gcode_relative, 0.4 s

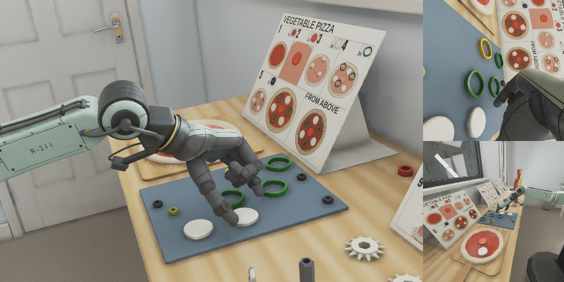R 544 -270 903, 16 -54 -83, 96 28 0, 49, tips 20 9 148, 19 103 150, 8 52 90, -13 49 79. Base. Camera 103 -758 1299, 57 72 -39, 74 -66 -12

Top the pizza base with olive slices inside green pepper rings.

G91 G1 X-0.6 Y-1.5 Z-5.4 A0.0 B0.0 C0.0 S46.1
M100 (thumb) -0.1 2.7 -3.5
M100 (index) 0.0 -2.5 -3.7
